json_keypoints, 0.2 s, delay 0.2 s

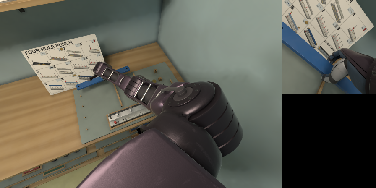R 618 -268 95, -2 -4 -100, 92 -40 0, 35, tips 13 15 104, 20 63 105, 5 62 105, -9 35 47, -18 35 43. Base. Head -48 60. Camera 97 -52 763, 33 -37 -87, -75 -67 0
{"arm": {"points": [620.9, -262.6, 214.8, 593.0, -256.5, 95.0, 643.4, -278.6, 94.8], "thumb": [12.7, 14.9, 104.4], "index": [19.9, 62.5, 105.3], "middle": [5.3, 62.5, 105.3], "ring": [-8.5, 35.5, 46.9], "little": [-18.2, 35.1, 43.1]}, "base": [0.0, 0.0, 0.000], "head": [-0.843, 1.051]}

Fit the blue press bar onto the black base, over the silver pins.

{"arm": {"points": [615.7, -263.0, 217.4, 594.7, -260.0, 97.6, 631.5, -276.1, 97.5], "thumb": [13.6, 33.0, 100.4], "index": [19.1, 53.8, 103.6], "middle": [5.0, 52.0, 102.3], "ring": [-8.9, 35.8, 46.4], "little": [-17.8, 34.4, 43.8]}, "head": [-0.841, 1.050]}
